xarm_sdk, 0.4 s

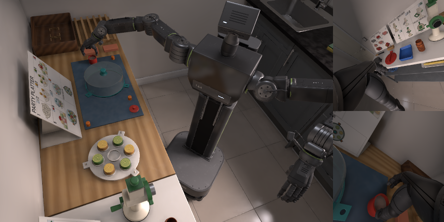R 102 -805 85, 1 1 -100, 57 -82 0, 63, tips 12 1 104, 20 77 106, 6 77 105, -8 34 55, -18 33 50. L 416 400 312, 0 0 -100, -100 0 0, 81, tips 13 10 103, 18 -89 104, 3 -90 105, -11 -90 102, -24 -88 86. Base. Camera 919 171 1062, -56 -28 -78, -52 85 8
right.set_servo_cartesian([102.1, -805.2, 84.6, 179.9, -0.7, 34.8])
right.set_gripper_position(667)
right.move_thumb(12.3, 1.4, 104.5)
right.move_index(19.7, 77.3, 105.6)
right.move_middle(5.6, 77.2, 105.3)
right.move_ring(-8.4, 33.7, 55.2)
right.move_little(-17.6, 33.1, 49.7)
left.set_servo_cartesian([416.2, 399.7, 312.2, 179.9, 0.0, -90.0])
left.set_gripper_position(850)
left.move_thumb(12.6, 10.4, 103.3)
left.move_index(17.8, -89.0, 104.3)
left.move_middle(3.3, -89.5, 105.2)
left.move_ring(-10.6, -90.1, 102.1)
left.move_little(-23.7, -87.9, 85.7)
base.move(0.0, 0.0, 0.0)

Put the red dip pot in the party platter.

right.set_servo_cartesian([88.3, -809.5, 77.5, 180.2, -0.3, 32.4])
right.set_gripper_position(664)
right.move_index(19.4, 77.3, 105.5)
right.move_middle(5.5, 77.4, 105.4)
right.move_ring(-8.5, 33.7, 54.8)
right.move_little(-18.2, 33.0, 49.9)
left.set_servo_cartesian([416.3, 399.8, 312.1, 179.9, 0.0, -90.0])
base.move(0.0, 0.2, 0.0)
